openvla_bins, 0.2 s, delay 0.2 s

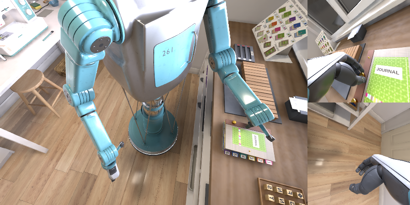R -239 361 774, -49 26 83, 40 92 -5, 40, tips 15 19 125, 21 74 125, 4 75 126. L 477 112 706, 0 55 84, -82 47 -31, 12, tips 15 -34 125, 24 -60 126, 7 -62 126. Base. Camera 1464, 0 -55 -84

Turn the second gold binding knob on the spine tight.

128 128 128 128 128 128 108 128 128 128 128 128 128 128 128 128 128 127 128 128 173 196 0 128 127 128 128 128 128 128 128 128 128 128 128
